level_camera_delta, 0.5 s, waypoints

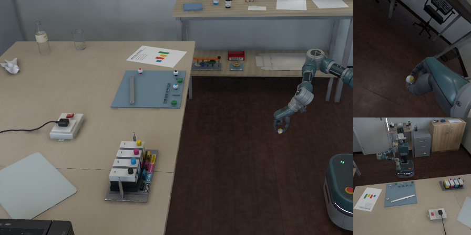R 486 1279 1684, 0 100 -9, -99 1 10, 10, tips 16 29 124, 15 63 125, 7 45 63, -10 43 56, -22 42 51. Base. Camera 1768, -3 57 82, 100 5 0

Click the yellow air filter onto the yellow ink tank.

R466468376480522503490t501514496i502487496m500500500r500500500l500500500 B500500500
